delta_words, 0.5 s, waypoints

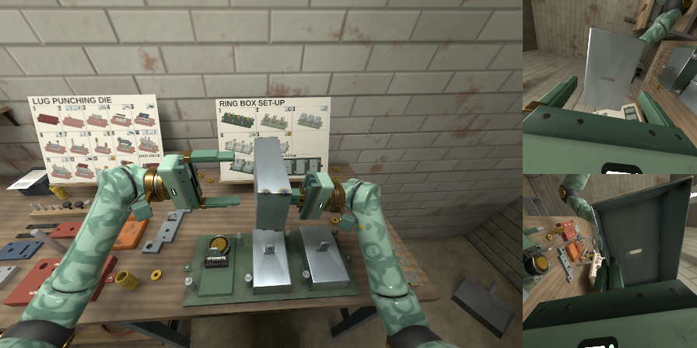R 21 294 264, -100 -8 -6, 8 -100 1, 2. L -60 247 263, 100 0 6, 0 100 0, 110. Base. Camera 571, 0 65 76, 100 0 0

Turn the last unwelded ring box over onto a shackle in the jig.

R up 1 tipaway 0 close 2 L right 55 up 3 ccw 1 tipright 1 B500500500
